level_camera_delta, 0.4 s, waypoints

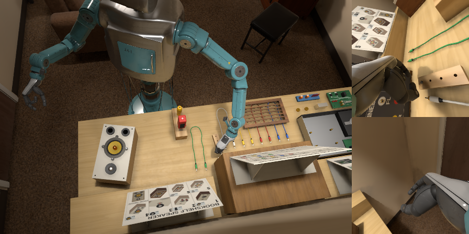R -644 1110 508, 36 64 -68, -88 0 -48, 20, tips 15 22 124, 16 71 125, 6 43 74. L 331 1384 367, 18 97 -19, 71 0 70, 9, tips 17 -30 107, 18 -64 108, 7 -43 74. Base. Camera 2238, 4 92 38, 100 -4 0

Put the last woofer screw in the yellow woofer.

R500500500500500500501t500500500i500500500m500500500 L500536500500500500499t500500500i499500500m500500500 B500500500
